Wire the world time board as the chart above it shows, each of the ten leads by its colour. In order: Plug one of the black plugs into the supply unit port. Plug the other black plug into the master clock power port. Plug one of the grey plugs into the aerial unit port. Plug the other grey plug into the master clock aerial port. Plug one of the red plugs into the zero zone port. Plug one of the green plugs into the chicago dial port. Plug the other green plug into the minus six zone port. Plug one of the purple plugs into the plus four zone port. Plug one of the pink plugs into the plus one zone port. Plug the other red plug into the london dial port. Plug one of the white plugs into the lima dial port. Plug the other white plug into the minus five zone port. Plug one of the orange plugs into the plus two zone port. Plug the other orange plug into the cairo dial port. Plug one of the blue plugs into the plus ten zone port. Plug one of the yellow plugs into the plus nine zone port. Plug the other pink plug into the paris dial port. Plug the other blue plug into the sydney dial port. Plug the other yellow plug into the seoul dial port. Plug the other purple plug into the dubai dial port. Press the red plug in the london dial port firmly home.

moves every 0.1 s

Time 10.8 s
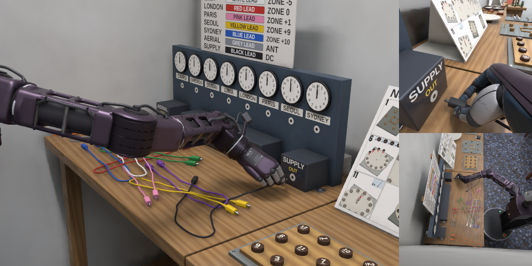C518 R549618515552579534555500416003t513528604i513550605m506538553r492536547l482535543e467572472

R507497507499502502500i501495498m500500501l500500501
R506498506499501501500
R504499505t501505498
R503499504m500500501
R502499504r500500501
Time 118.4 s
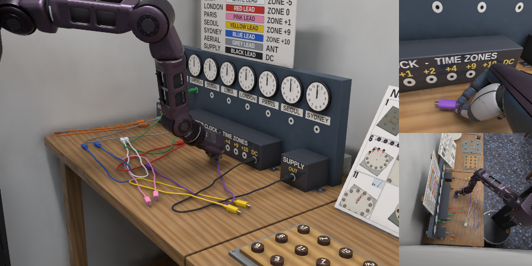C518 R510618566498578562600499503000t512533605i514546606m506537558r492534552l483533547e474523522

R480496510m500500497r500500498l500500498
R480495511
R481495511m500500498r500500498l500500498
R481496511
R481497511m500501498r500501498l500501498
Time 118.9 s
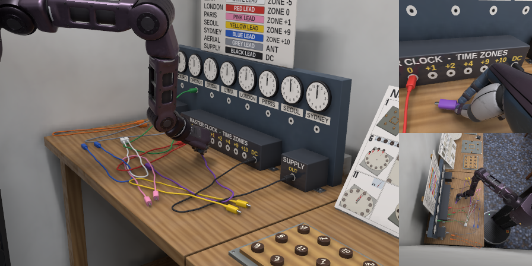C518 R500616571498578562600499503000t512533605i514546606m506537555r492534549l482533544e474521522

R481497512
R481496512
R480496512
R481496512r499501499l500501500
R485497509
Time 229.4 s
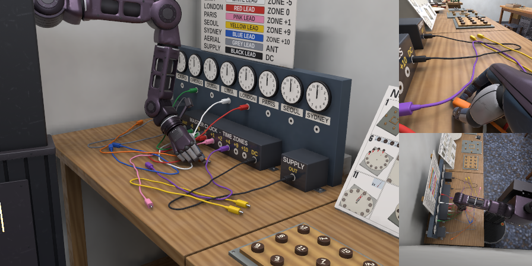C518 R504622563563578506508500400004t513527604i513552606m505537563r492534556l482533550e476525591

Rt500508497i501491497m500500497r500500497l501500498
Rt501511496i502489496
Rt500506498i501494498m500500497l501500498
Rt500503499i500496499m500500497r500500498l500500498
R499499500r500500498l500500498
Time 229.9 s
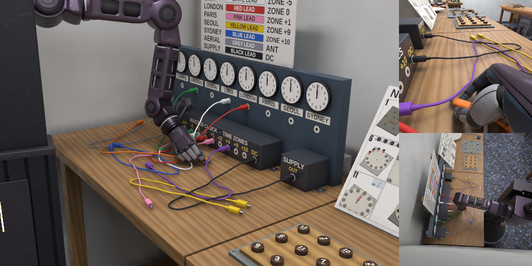C518 R504622563563578506508500400003t513528604i513550605m505537559r492534553l483533548e476525591

Rm500500497r500500498l500500498
Rt501505499r500501498
hold
Rt501504499i501497499l500501499
R497499501t500501500i500499500r500499500l500501500
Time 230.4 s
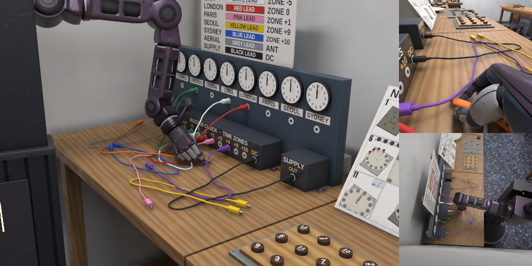C518 R504622563563578506508500400003t513528604i513551605m505537556r492534550l482533545e476525591

R495499501t500499500i500501500m500500501r500499501l500500501
R494499502t500497500i500502500
R494499502
hold
R498499500i500502500m500500502r500500501l500500501
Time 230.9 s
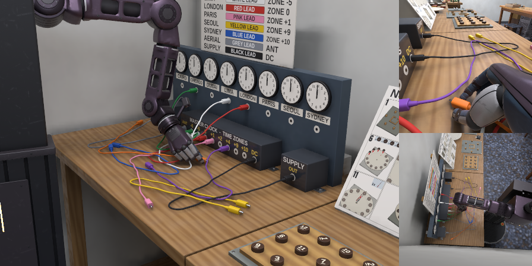C518 R502622563563578506508501400007t513525604i513553605m505537557r492533551l482533546e476524592

Ri499502500r500500503
Rt500499501l500500501
Rm500500502r500500503l500500501
Rt500503500i500495500m500500504l501500503
Rt500505500
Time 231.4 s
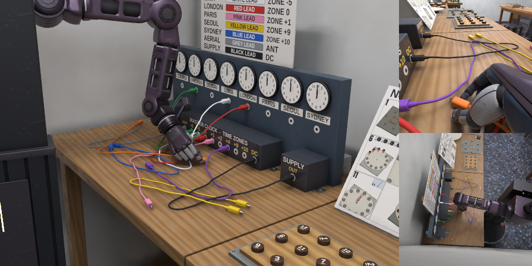C518 R502622563563578506508500400008t513525605i513554605m505537560r492533555l482533548e476524592

R500500500t500505500i501495500
Rt500504500i501496500
R500500499t500503499i501495499m500500499
Rt501508497i502490496m500500497r500501498l500500498
Rt501513495i502486494r500500497
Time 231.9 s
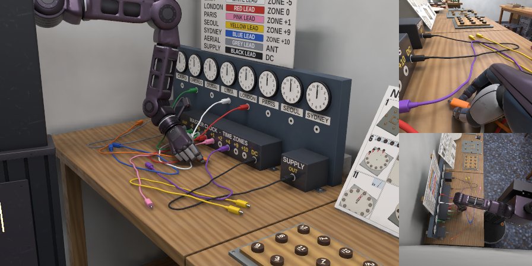C518 R503622563563578506508500400003t513527604i514549605m505537561r492534554l482533549e476525592

Ri502488495m500500497
Rt502514496i502488496m500500497r500500498l500500498
R498498501t502515495i502487495r500500498
R492490503500498500500i501486495m500500497r500500498l501500498
R485478505500495499500i501485494r500500498l501500498
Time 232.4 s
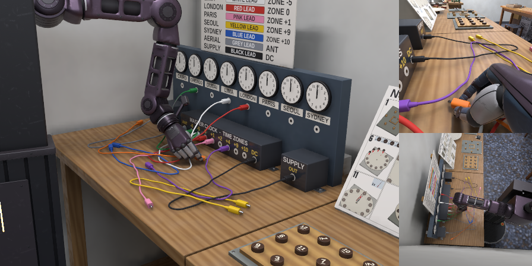C518 R501620564563578507510501401002t512529604i513549605m505537557r492533551l483533546e475523592

R486461504500491498500i503485494m500500497r500500498
R493448502500488498500
R505446509501486499500m500500498r500501498l500500498
R514454518500485499500
R517483521500485498500
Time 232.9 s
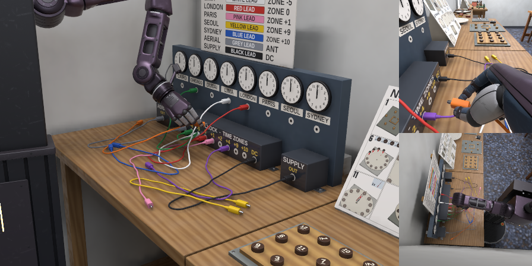C518 R502596569561576522533500406002t512529604i515549605m506537554r492534548l483533544e471503600

R515516519500485498500t503515495m500501499r499501499l500501499
R510540512501486498500
R505548506501487499500
R503542506501489499500
R504530509500492499500
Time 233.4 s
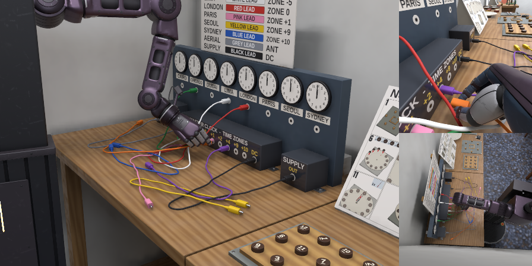C518 R507615576556574536553500415002t513529604i515549605m505538553r491535548l482534543e475519594

R502516508500496499500
hold
hold
hold
R502499503499502503500
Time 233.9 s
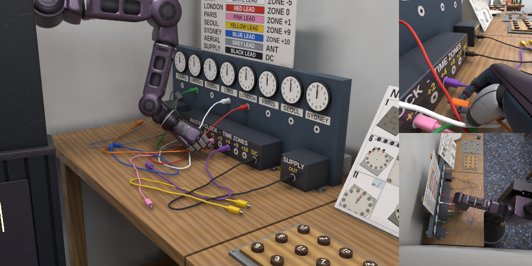C518 R507618577556575537555500416002t513529604i515549605m505538553r491535548l482534543e476523592

R506499506497505505500t501514495r500501499l500501500
R508498508496507506500
R508498508496507505500
R506498506498504503500
R505499504499502501500
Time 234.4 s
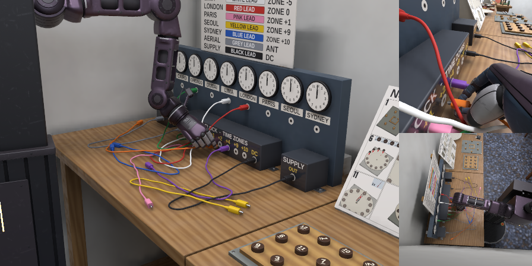C518 R511618580553580528547500412002t511529604i515549605m505538553r492536547l482535543e475519594

R504499504t503513496i501486495
R504499504
R502499503
hold
hold
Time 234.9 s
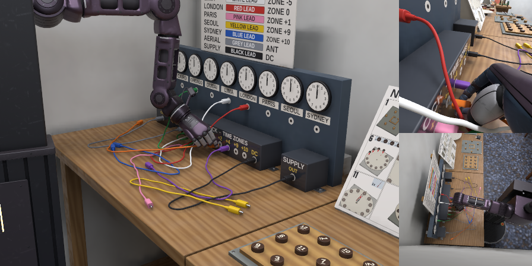C518 R512618581553581527546500411002t510529604i514549606m506538553r492536547l482535543e475518594

hold
hold
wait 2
R503500502t504519493i503479491
R504500504t505524490i505475488
R506501505
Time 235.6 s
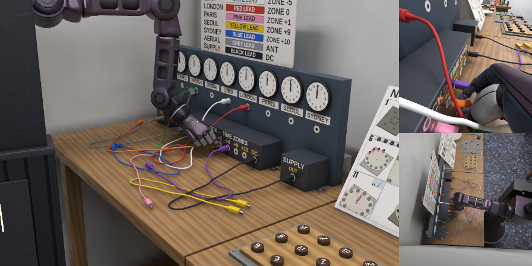C518 R513618581553581527546499411001t509530604i515549606m506538553r492536547l482535543e475519594

R506501506i503475487
Rt508523490
hold
hold
hold
